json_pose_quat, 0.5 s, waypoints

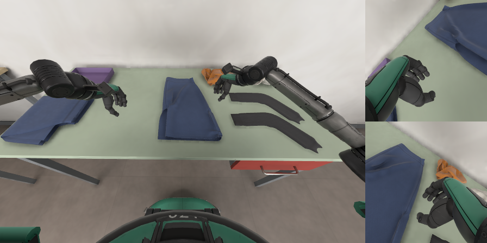R 581 -170 920, -1 23 -97, 99 13 2, 37, tips 15 21 124, 21 73 125, 4 73 125, -12 73 122, -28 75 109. L 464 248 949, -1 0 -100, -98 18 1, 37, tips 15 -21 124, 21 -73 125, 4 -73 125, -12 -73 122, -27 -75 110. Base. Head 0 46. Camera 129 0 1299, 61 0 -79, 0 -100 0
{"right": {"position": [0.581, -0.170, 0.920], "rotation": [0.079, -0.653, -0.749, -0.082], "gripper": 0.037, "thumb": [0.015, 0.021, 0.124], "index": [0.021, 0.073, 0.125], "middle": [0.004, 0.073, 0.125], "ring": [-0.012, 0.073, 0.122], "little": [-0.028, 0.075, 0.109]}, "left": {"position": [0.464, 0.248, 0.949], "rotation": [0.002, 0.640, -0.769, -0.003], "gripper": 0.037, "thumb": [0.015, -0.021, 0.124], "index": [0.021, -0.073, 0.125], "middle": [0.004, -0.073, 0.125], "ring": [-0.012, -0.073, 0.122], "little": [-0.027, -0.075, 0.110]}, "base": [0.000, 0.000, 0.000], "head": [-0.001, 0.799]}

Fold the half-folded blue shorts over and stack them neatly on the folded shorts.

{"right": {"position": [0.585, -0.153, 0.925], "rotation": [0.072, -0.639, -0.762, -0.079], "middle": [0.004, 0.074, 0.125], "ring": [-0.013, 0.073, 0.121], "little": [-0.028, 0.074, 0.110]}, "left": {"position": [0.463, 0.248, 0.949], "gripper": 0.036, "thumb": [0.015, -0.021, 0.125], "middle": [0.004, -0.072, 0.125], "ring": [-0.013, -0.073, 0.121]}, "head": [0.000, 0.799]}
